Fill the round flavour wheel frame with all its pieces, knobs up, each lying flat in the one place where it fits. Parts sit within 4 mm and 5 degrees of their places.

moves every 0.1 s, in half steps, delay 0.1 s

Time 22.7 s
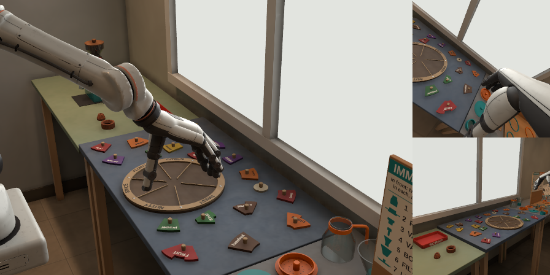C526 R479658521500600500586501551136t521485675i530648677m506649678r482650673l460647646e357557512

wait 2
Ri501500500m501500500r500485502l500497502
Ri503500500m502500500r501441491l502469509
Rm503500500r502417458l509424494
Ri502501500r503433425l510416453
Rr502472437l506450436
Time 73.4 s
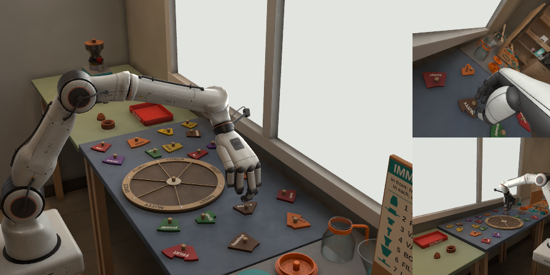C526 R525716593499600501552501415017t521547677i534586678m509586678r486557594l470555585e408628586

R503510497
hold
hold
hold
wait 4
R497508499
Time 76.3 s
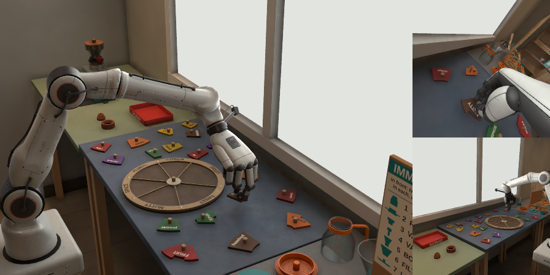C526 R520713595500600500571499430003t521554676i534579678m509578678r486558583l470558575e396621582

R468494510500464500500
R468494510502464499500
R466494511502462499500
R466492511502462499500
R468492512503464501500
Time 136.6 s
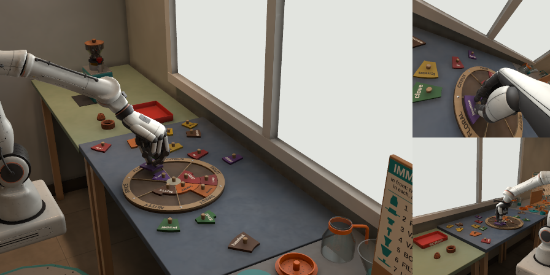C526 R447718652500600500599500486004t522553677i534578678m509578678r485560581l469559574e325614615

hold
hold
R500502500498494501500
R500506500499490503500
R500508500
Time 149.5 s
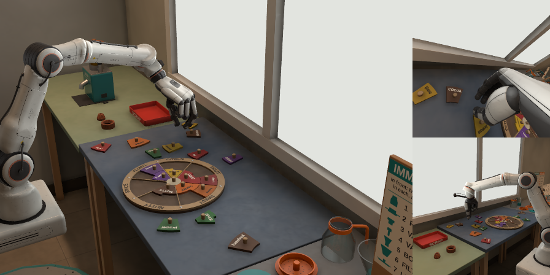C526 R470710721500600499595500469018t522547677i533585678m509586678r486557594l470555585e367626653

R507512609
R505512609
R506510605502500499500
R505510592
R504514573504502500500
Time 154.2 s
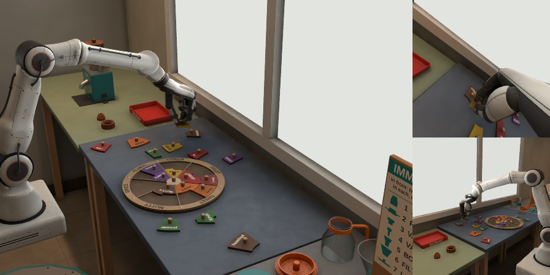C526 R468709719501600499585499553003t522553676i534578679m508577678r486559582l469558574e360619637

R494494445501464502500
R492496445501462502500
R492498445501462502500
R492500445501462502500
R491500443501462502500
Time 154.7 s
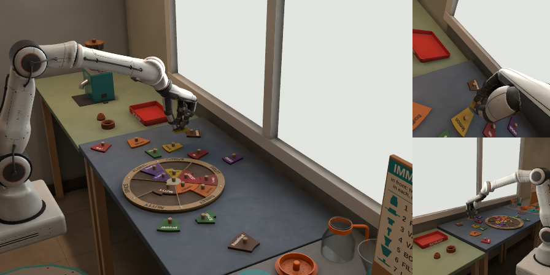C526 R466709704501600500561499579003t522553676i534578679m508577678r486559582l469558574e359617630

R492502445501462502500
R492504445499462503500
R491506443499462503500
R491506443499462503500
R494508445499462503500
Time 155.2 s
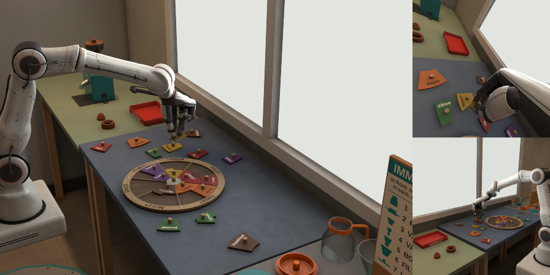C526 R464710689502600501529499596003t522553676i534578679m508577678r486559582l469558574e363618627

R494508445499462503500t500506499i499495498m500498500
R491510443498462505500
R491508443498462505500
R492508445497462503500
R492506445497462503500
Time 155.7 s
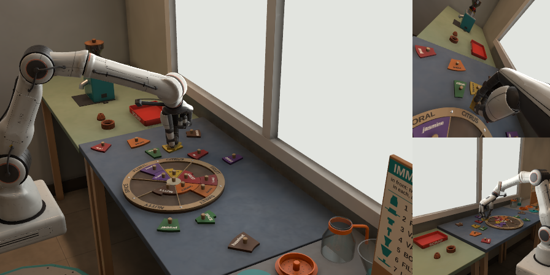C526 R462712674501600501494499600003t521553677i534577678m509577679r486559582l469558574e371621625

R491506443497462503500
R491506443497462503500
R492512452497468503500
R494520462497474503500
R496524474497482503500
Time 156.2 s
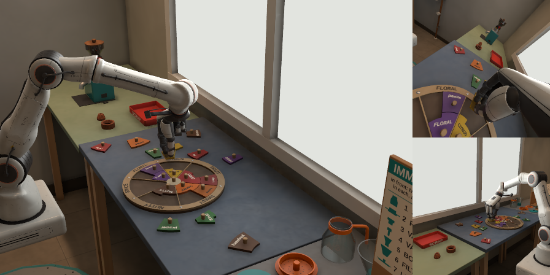C526 R461715661502600501461500592003t521553677i534577678m509577679r486559582l469558574e378624623

R497524486497490503500
R498514494i499496499r500501500
R497504497t501505498i499497499r500500501l501500501
Rr500500502l501499502
hold
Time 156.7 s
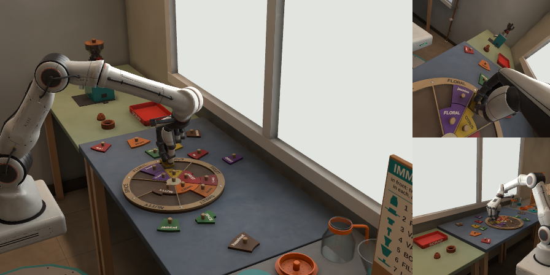C526 R460719658500600500455500589003t521553677i534578678m509577679r486560582l469558574e380626623

Rl500499502
hold
R498500501
R496500501
hold
hold
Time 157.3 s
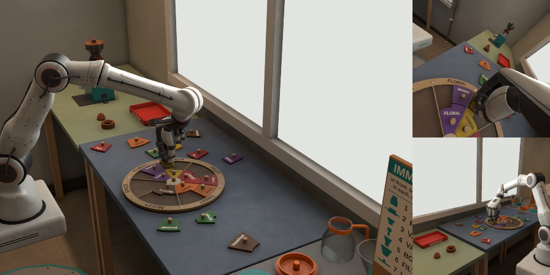C526 R460719658500600500455500589003t521553677i534578678m509577679r486559584l469557577e380626623

hold
R500500500502504499500
R499504498503508501500
R497506499
R497508499
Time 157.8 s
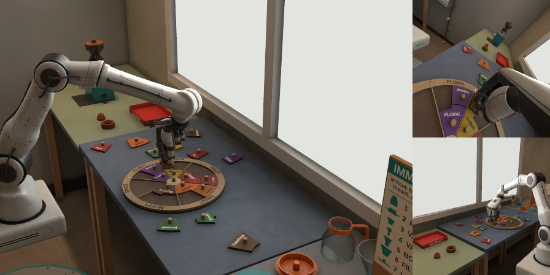C526 R460720658499600501459499591003t521553677i534578678m509577679r486559584l469557577e380626623

R497508499
R497508499
R496506500499498498500
R496504500500496500500
R496500500500496500500
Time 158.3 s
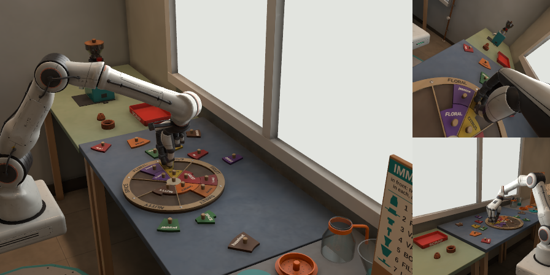C526 R460722658500600501457499590003t521553677i534578678m509577679r486559584l469557577e380626623

R497500499
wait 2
Rt501503499i500498499m500499499r500500501
R497500499t500501500i500499500r500500501
Rt500499500i500501500m500501500r500500499
Rt500499500m500501500r500500499
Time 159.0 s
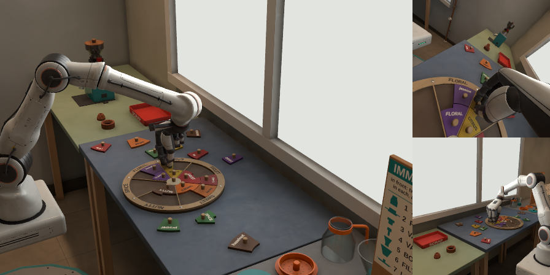C526 R459722658500600501457499590004t521552677i534578678m509577678r486559585l469557577e380626623

Rt500498500i500502500m500502500
R500494500t500497500i500503500m500503500
R498484501t500493500i500507500m500508500r500500501l500500501
R493470505t500495500r500498504l500500502
R484460519t500499500m500504500r500497505l500500504
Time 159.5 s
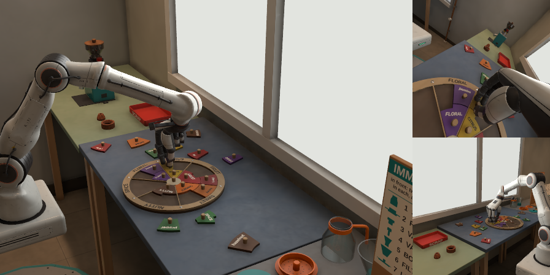C526 R459720658500600501457499590016t521547677i534584678m509584678r486559585l469557577e379625623

R472454539500498500500i500501500r500497505
R456464559r500500503l501500502
R442476573500496500500r500500503l501500502
R431484578l501500502
R425486572500496500500r500500502
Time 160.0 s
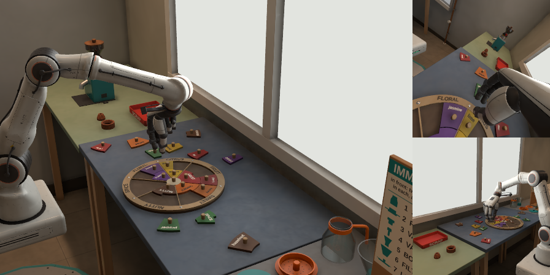C526 R449712673500600500455500589018t521547677i534586678m509586678r486556592l469557582e368620627

R421488567r500501502l500499502
R415492563502498499500
R413498557503498501500
R409504552503496501500l501499501
R406508546
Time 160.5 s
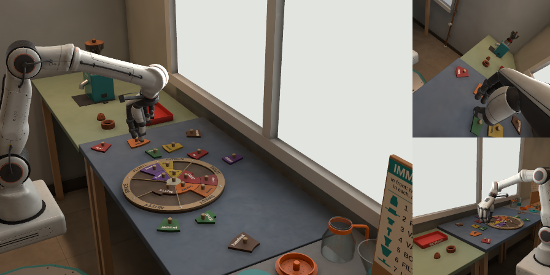C526 R426710690500600499452501588017t521547677i534586678m509586678r486557594l469556584e353616627

R405510543503498501500
R403512537503496501500
R403512533
R416514528
R432516519503498501500
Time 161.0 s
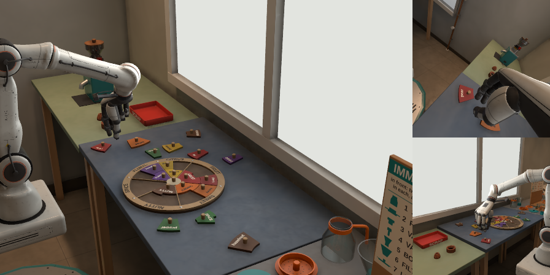C526 R401713701501600499450501587017t521547677i534586678m509586678r486557594l470555585e339614622

R457520512
R481518505
R494512500501500502500
hold
hold
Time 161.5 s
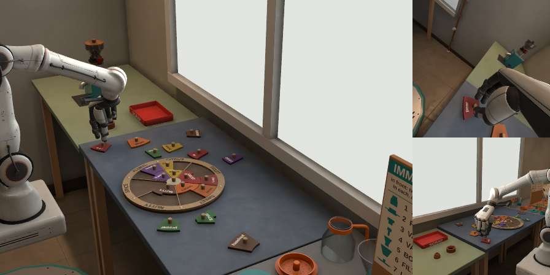C526 R393718704501600500449501586017t521547677i534586678m509586678r486557594l470555585e337613621

hold
hold
hold
R501500497
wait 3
R502508499
R502518499
